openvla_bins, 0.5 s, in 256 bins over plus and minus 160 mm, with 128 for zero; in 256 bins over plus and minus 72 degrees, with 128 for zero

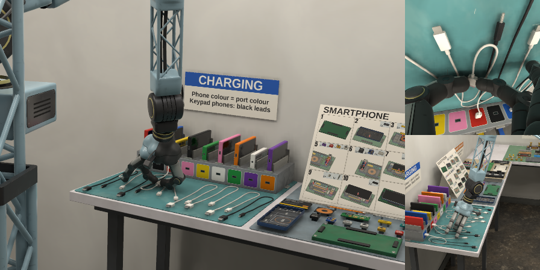R -131 145 1697, -11 80 58, -90 -33 29, 9, tips 0 -17 158, 30 99 174, 0 15 161, -30 106 171. Camera 495, 5 -98 -20

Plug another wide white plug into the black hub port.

127 130 129 126 129 124 0 128 128 128 128 128 128 128 128 128 128 125 129
